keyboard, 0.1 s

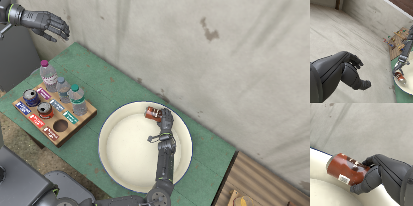R 218 1027 506, -14 74 66, 22 -63 74, 59, tips 14 5 105, 18 77 105, 3 77 106, -11 75 102, -23 74 92. L -218 578 546, 61 79 11, -79 58 20, 45, tips 13 -10 104, 17 -69 105, 3 -68 105, -10 -68 102, -23 -70 92. Base. Camera 1119, 16 86 49, 98 -18 0

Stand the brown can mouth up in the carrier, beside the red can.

R> a15 r9 s4 i2 q2 l3 x15 L> x1
